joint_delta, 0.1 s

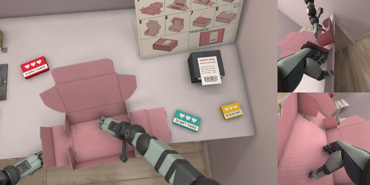R joints 103 18 46 81 13 -11 -76, 567 -28 813, 2 2 -100, 49 87 3, 80, tips 13 -7 103, 17 85 105, 3 85 105, -10 86 102. L joints 121 62 23 113 0 -8 -98, 460 223 828, 13 -17 -98, -57 79 -21, 36, tips 13 -15 104, 18 -63 105, 3 -63 106, -10 -64 102. Torso joints 686. Base. Camera 453 -122 1785, 26 -2 -97, -6 -100 1

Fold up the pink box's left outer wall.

R488493495490505495500485t501505501i500501500m500495501r500500500 L462494520493446486483501t500500500i500500500m500500500r500501500 B500500500
